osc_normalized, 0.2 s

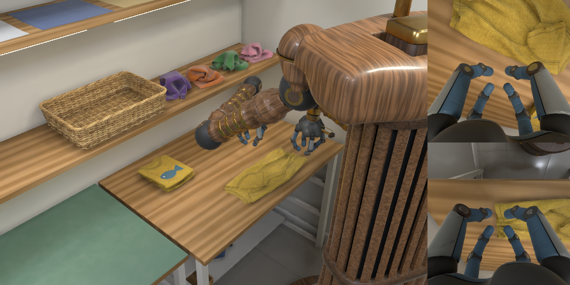R 575 -97 82, 14 2 -99, 28 96 6, 44, tips 0 -33 178, 30 0 179, 0 30 179, -30 0 178. L 669 142 125, 0 0 -100, -99 -12 0, 43, tips 0 33 178, 30 0 178, 0 -30 178, -30 0 178. Base. Camera -841 788 1196, 80 -24 -55, -31 -95 -3

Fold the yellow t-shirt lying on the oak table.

[-0.006, -0.011, -0.016, 0.002, 0.013, 0.001, 0.68, 0.000, 0.039, 0.002, 0.023, 0.000, 0.014, -0.006, 0.030, 0.007, -0.020, 0.000, 0.008, 0.046, -0.058, -0.012, -0.003, -0.007, 0.148, 0.69, 0.000, -0.039, 0.013, 0.028, 0.000, 0.019, 0.000, -0.030, 0.019, -0.033, 0.000, 0.019, 0.000, 0.000, 0.000]
